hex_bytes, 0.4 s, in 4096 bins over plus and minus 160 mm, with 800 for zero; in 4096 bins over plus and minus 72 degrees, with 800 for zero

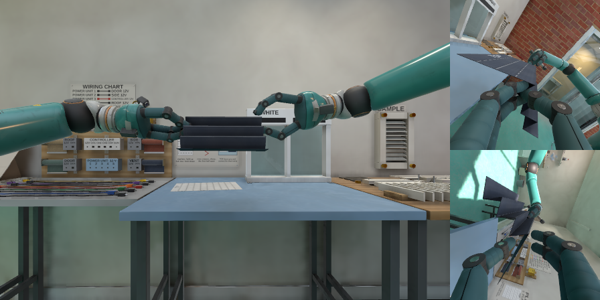R 89 -75 415, -98 17 1, -17 -95 -24, 25, tips 0 -24 146, 12 18 147, -12 17 147. L -93 -56 405, 99 8 11, 14 -56 -82, 0, tips 0 1 142, 12 -2 145, -12 -1 144. Base. Head 0 0. Camera 981, 0 0 100, 100 0 0

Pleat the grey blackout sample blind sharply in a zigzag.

8427DE8046807AE467D6D80080F7FA800800800800800800800800800800800800FFF800800800800800800800800800800800800800800
